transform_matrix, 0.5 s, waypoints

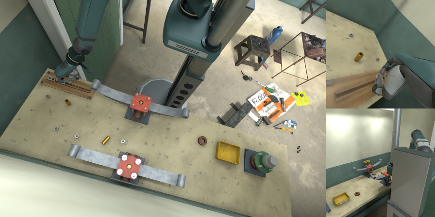R 526 397 67, 1 0 -100, 78 63 1, 9, tips 18 30 106, 18 63 108, 6 45 63. Base. Camera 112 741 866, -9 -41 -91, -95 -24 21
matrix: -0.629 0.778 0.005 0.526 0.778 0.629 0.005 0.397 0.001 0.007 -1.000 0.067; gripper: 0.009; thumb: 0.018 0.030 0.106; index: 0.018 0.063 0.108; middle: 0.006 0.045 0.063
base: 0.000 0.000 0.000

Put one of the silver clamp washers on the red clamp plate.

matrix: -0.772 0.635 -0.004 0.380 0.635 0.772 0.003 0.413 0.005 0.000 -1.000 0.212; gripper: 0.000; thumb: 0.018 0.034 0.104; index: 0.019 0.056 0.105
